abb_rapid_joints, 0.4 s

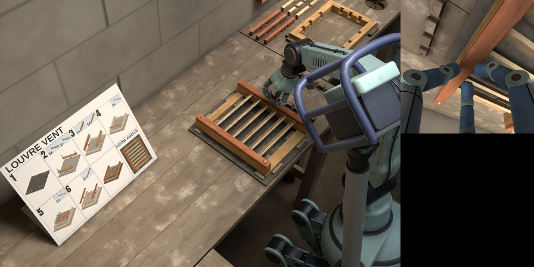R joints 20 -12 117 10 50 -111, 391 -110 97, 24 -3 -97, 7 100 -1, 21, tips 0 -19 147, 16 9 147, -16 9 147. Torso joints 54. Base. Camera -85 901 1260, 39 -49 -78, -78 -63 0
MoveAbsJ [19.9,-12.4,116.6,9.7,49.6,-110.5], vmax, fine, tool0;
g_MoveTo 21.3;
Set_thumb [0.0,-18.8,146.8];
Set_index [16.1,9.4,146.8];
Set_middle [-16.1,9.3,147.1];
Set_torso [54.4];
Set_base [0.0,0.0,0.0];

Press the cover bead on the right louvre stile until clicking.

MoveAbsJ [22.6,-15.7,122.6,17.2,41.1,-118.2], vmax, fine, tool0;
g_MoveTo 4.6;
Set_thumb [0.0,-10.6,146.8];
Set_index [8.2,4.7,147.0];
Set_middle [-7.7,4.6,147.2];
Set_base [-0.1,0.0,0.0];
